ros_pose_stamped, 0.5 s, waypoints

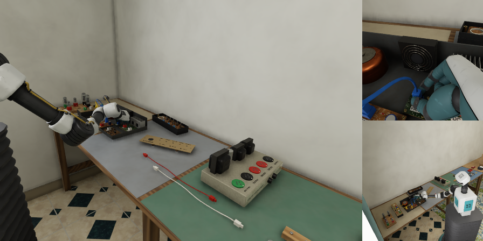R 558 -534 41, 58 29 -76, 51 -86 6, 0, tips 19 37 123, 16 56 125, 7 45 63, -10 43 56, -22 41 51. Base. Camera -713 -579 522, 90 -27 -35, -26 -96 5
pose: {position: {x: 0.5578, y: -0.5343, z: 0.0412}, orientation: {x: -0.901, y: -0.262, z: -0.339, w: 0.063}}
gripper: {position: 0.0000}
thumb: {thumb_x: 0.0191, thumb_y: 0.0367, thumb_z: 0.1232}
index: {index_x: 0.0160, index_y: 0.0563, index_z: 0.1252}
middle: {middle_x: 0.0069, middle_y: 0.0448, middle_z: 0.0627}
ring: {ring_x: -0.0102, ring_y: 0.0426, ring_z: 0.0559}
little: {little_x: -0.0217, little_y: 0.0415, little_z: 0.0507}
base: {forward: 0.0000, left: 0.0000, turn_left: 0.000}

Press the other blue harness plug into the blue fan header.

pose: {position: {x: 0.5559, y: -0.5338, z: 0.0412}, orientation: {x: -0.907, y: -0.251, z: -0.332, w: 0.066}}
gripper: {position: 0.0043}
thumb: {thumb_x: 0.0190, thumb_y: 0.0321, thumb_z: 0.1234}
index: {index_x: 0.0158, index_y: 0.0613, index_z: 0.1256}
middle: {middle_x: 0.0069, middle_y: 0.0448, middle_z: 0.0625}
ring: {ring_x: -0.0106, ring_y: 0.0422, ring_z: 0.0563}
little: {little_x: -0.0212, little_y: 0.0407, little_z: 0.0516}
base: {forward: 0.0005, left: 0.0000, turn_left: 0.000}
